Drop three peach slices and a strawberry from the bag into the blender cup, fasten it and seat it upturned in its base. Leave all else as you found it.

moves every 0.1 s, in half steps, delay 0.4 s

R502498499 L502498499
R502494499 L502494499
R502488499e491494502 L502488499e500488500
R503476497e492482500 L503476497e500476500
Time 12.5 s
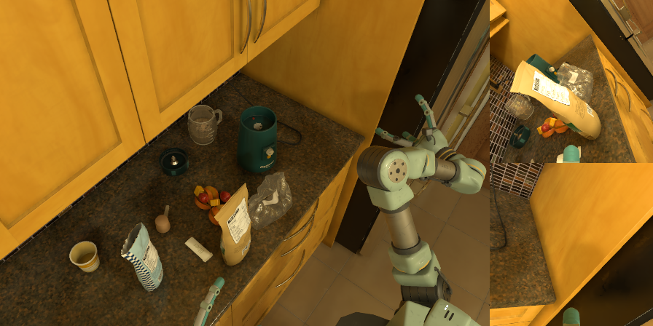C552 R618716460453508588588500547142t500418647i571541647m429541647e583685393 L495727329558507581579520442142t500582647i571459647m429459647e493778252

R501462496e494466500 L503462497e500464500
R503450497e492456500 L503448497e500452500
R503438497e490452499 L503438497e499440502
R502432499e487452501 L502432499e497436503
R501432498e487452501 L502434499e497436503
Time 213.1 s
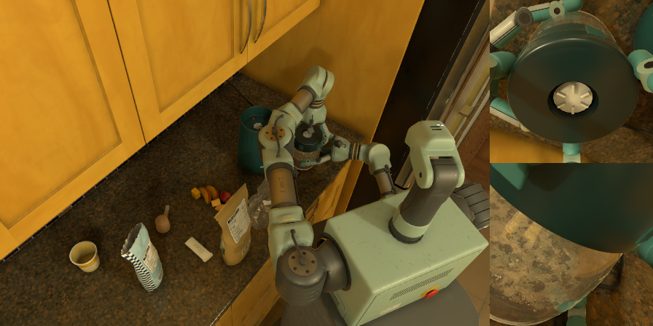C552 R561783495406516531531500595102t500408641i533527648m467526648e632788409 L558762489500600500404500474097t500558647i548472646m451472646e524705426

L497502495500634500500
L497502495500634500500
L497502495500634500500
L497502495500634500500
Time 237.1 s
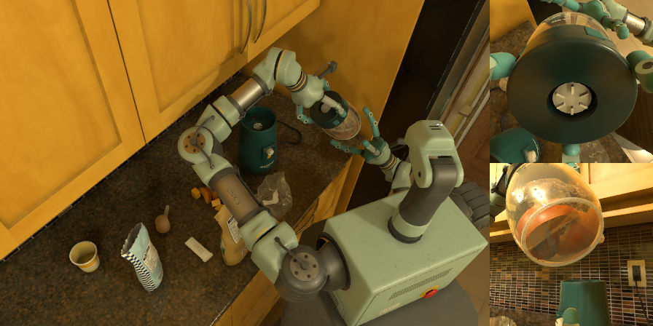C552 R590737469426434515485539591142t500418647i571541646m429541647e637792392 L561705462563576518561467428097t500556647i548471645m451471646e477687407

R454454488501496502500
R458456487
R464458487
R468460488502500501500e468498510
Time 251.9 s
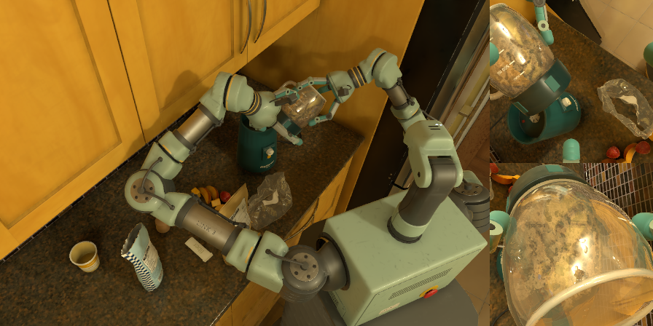C552 R547712474416552485460460583104t500439647i551531647m448528646e640734462 L529697440560573534542508410126t500571647i562464646m439464647e452688377

R465486530539486463500 L481512478519508507500
R451488529537486460500 L480514480519508505500
R438492525535488460500e391428488 L482516481519508505500
R428494523532488463500e383430480 L482514481519508505500
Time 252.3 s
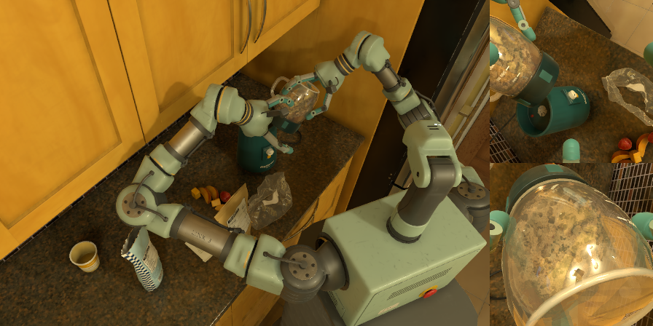C552 R543711479431572492444455570104t500439647i551531647m448527646e633719466 L524699437559571538537518409126t500571647i562464646m439464647e448691370

R423498519530490464500e378440470 L484514481517508506500
R421498517527490468500e378446462 L486510484515506506500
R426500514524490471500 L489510485513506505500
R439504513520492478500 L493506488512506503500
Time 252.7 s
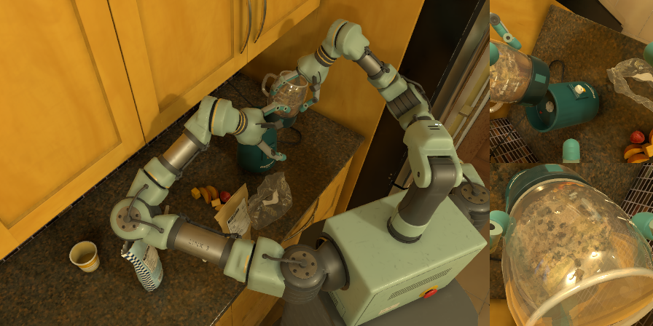C552 R535711485449586502429457556104t500439647i552531647m448527646e621705467 L521702434559568543532529410126t500571647i562464646m439464647e445695364

R454512511514496485500 L495506488510504503500
R468518510 L496506491508504502500
R477520510 L498504493508502502500
R488514507
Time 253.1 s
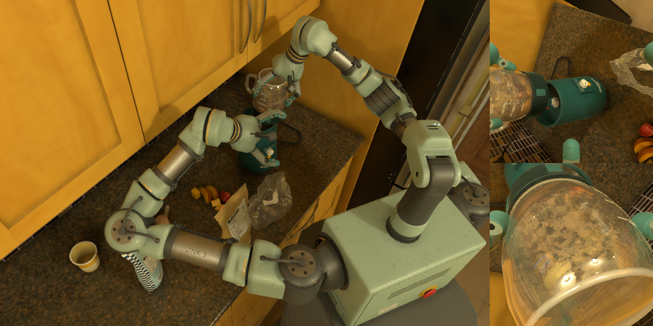C552 R523712489465593512419464546104t500439647i552531647m448528646e602696462 L518704432559566547528538412126t500571647i562464646m439464647e444697358

hold
hold
hold
hold
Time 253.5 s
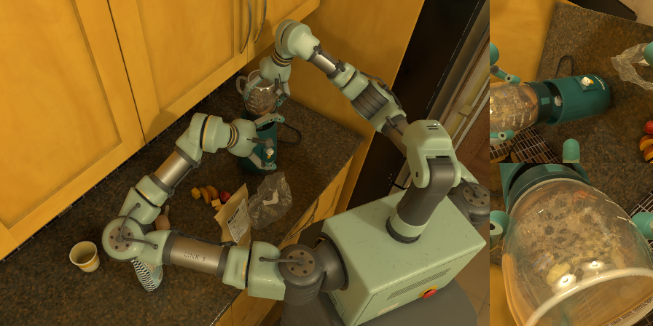C552 R517716491470594516416466543104t500439647i552531647m448528646e592694458 L517705431559564548526542413126t500571647i562464646m439464647e443699354

hold
R507492496
R509492496 L506496500
hold
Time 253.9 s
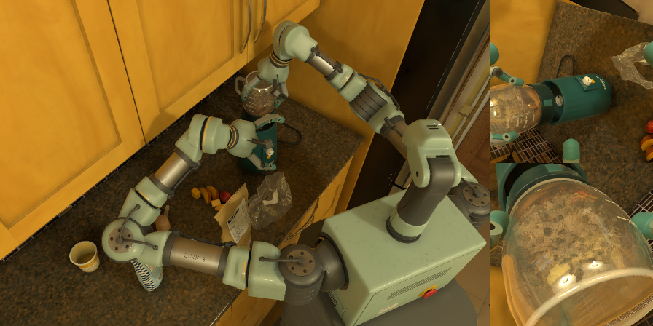C552 R516717492470594516417466543104t500439647i552531647m448528646e591695457 L516705431559564549526543413126t500571647i562464646m439464647e443699354

R509492496
hold
hold
hold
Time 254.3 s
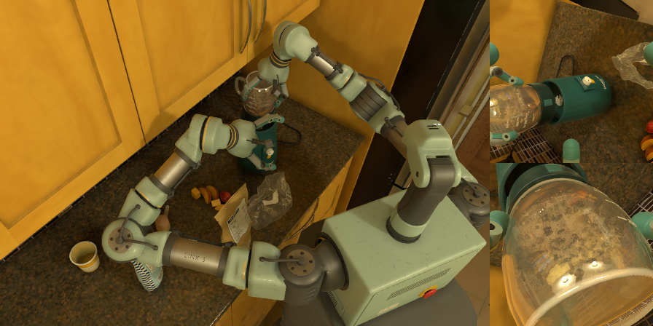C552 R516717492470594516417466543104t500439647i552531647m448528646e591695458 L516705431559564549526543413126t500571647i562464646m439464647e442699354

hold
hold
hold
hold
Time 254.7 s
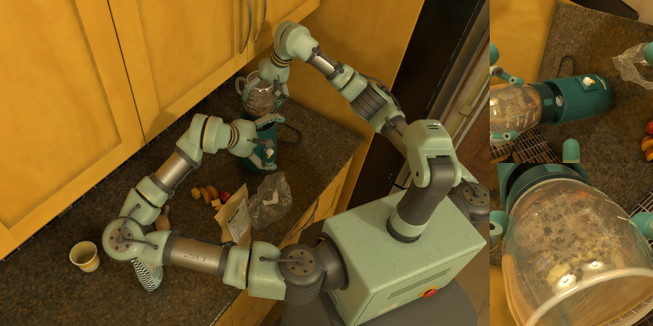C552 R516717492470594516417466543104t500439647i552531647m448528646e591695458 L517705431559564549526543413126t500571647i562464646m439464647e443699354

hold
hold
hold
hold
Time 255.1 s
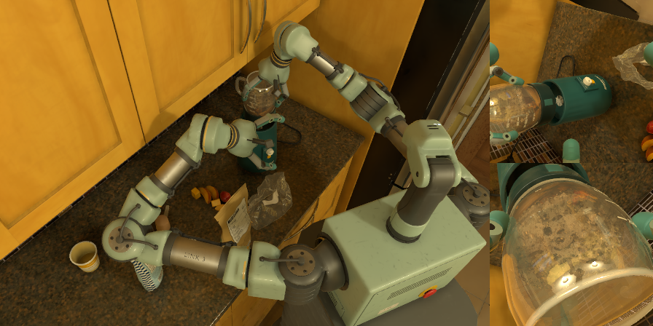C552 R516717492470594516417466543104t500439647i552531647m448528646e591695458 L517705431559564549526543413126t500571647i562464646m439464647e443699354

hold
hold
hold
hold
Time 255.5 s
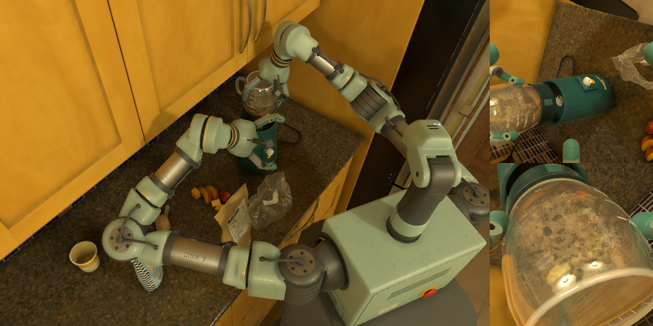C552 R516717492470594516417466543104t500439647i552531647m448528646e591695458 L517705431559564549526543413126t500571647i562464646m439464647e443699354

hold
hold
hold
hold
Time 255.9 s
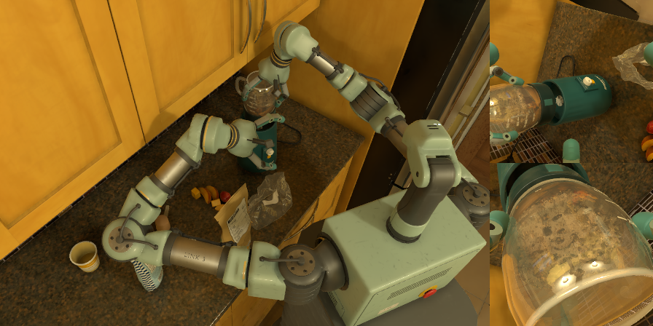C552 R516717492470594516417466543104t500439647i552531647m448528646e591695458 L517705431559564549526543413126t500571647i562464646m439464647e443699354

R507494496
R505504495
R505514495
R505520495
